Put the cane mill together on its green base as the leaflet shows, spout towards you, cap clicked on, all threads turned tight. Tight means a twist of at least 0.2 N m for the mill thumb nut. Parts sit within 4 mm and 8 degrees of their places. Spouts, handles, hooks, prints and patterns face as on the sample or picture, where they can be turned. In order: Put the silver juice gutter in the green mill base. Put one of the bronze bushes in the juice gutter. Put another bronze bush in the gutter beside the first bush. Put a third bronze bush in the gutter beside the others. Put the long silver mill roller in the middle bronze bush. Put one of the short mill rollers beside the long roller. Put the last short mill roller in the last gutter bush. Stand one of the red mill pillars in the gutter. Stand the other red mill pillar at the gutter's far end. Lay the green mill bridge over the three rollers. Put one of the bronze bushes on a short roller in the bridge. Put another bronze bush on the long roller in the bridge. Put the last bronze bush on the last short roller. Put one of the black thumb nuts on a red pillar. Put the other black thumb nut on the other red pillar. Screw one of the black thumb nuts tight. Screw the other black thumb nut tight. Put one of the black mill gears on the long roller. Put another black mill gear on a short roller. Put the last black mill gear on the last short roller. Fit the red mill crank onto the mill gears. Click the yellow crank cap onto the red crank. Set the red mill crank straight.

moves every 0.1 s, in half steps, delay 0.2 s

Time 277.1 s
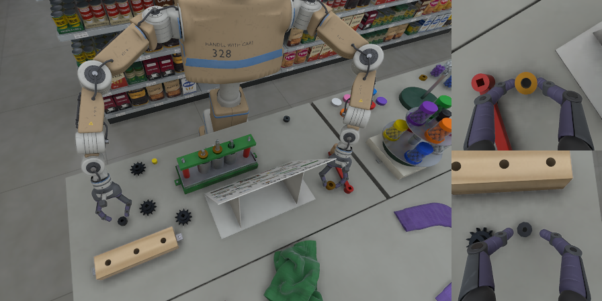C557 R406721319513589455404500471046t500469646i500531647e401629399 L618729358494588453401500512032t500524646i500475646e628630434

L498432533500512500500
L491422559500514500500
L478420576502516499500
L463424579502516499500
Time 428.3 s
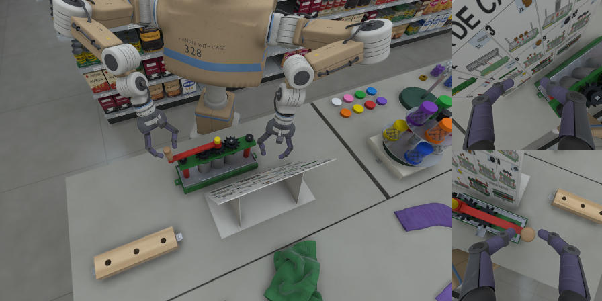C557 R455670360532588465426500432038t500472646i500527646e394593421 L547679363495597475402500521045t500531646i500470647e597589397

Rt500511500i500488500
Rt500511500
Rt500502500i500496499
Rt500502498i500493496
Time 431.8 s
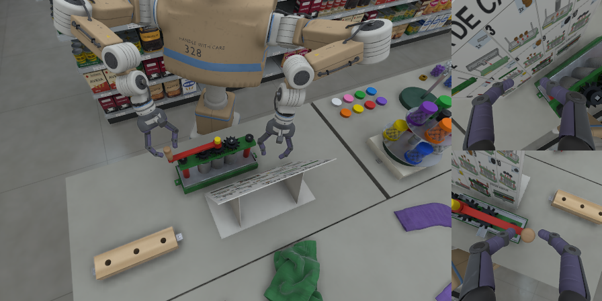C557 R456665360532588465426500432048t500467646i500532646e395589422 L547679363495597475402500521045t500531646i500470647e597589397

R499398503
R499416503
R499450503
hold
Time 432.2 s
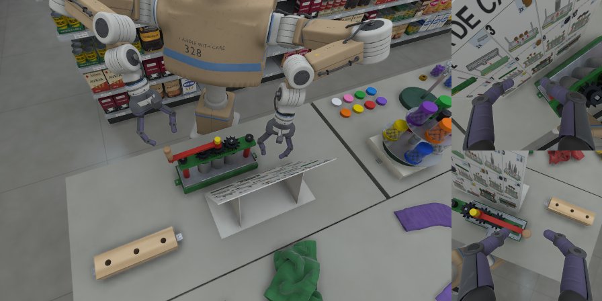C557 R455646360532588465426500432059t500462646i500538646e397579427 L547679363495597475402500521045t500531646i500470647e597589397

hold
R497498504
hold
hold
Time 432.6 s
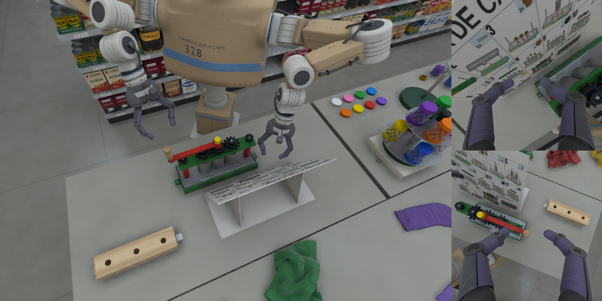C557 R456641360532588466426500432059t500462646i500538646e398578427 L547679363495597475402500521045t500531646i500470647e597589397

R497498504
hold
hold
R497498504
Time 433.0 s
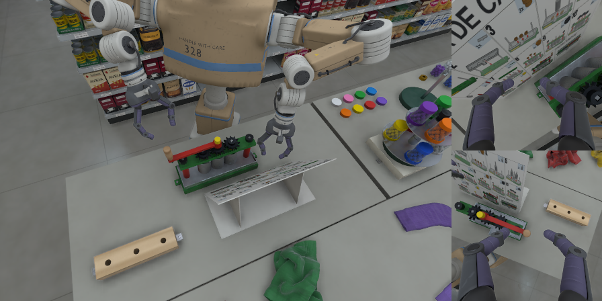C557 R455641360532588465426500432059t500462646i500538646e398578427 L547679363494597475402500521045t500531646i500470647e597589397

hold
hold
hold
hold
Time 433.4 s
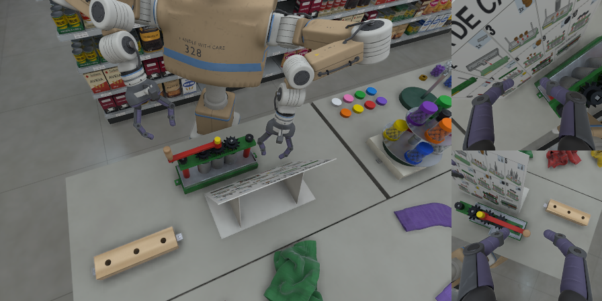C557 R455641360532588465426500432059t500462646i500538646e398578427 L547679363494597475402500521045t500531646i500470647e597589397

done
